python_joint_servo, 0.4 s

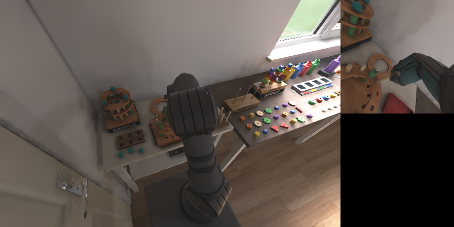R joints -30 19 -47 111 56 26 -56, 535 -62 212, 4 1 -100, 100 0 4, 4, tips 13 30 104, 20 45 105, 5 46 105. Torso joints 576. Base. Camera 12 132 744, 61 -22 -76, -34 -94 0
arm.servo_j([-0.523, 0.333, -0.828, 1.934, 0.970, 0.458, -0.973])
arm.gripper.move(0.004)
arm.move_thumb(0.013, 0.030, 0.104)
arm.move_index(0.020, 0.045, 0.105)
arm.move_middle(0.005, 0.046, 0.105)
torso.move(0.576)
base.move(0.000, 0.000, 0.000)

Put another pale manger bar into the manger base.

arm.servo_j([-0.465, 0.360, -0.764, 1.952, 1.063, 0.425, -1.066])
arm.gripper.move(0.000)
arm.move_thumb(0.013, 0.040, 0.101)
arm.move_index(0.019, 0.042, 0.104)
arm.move_middle(0.005, 0.041, 0.103)
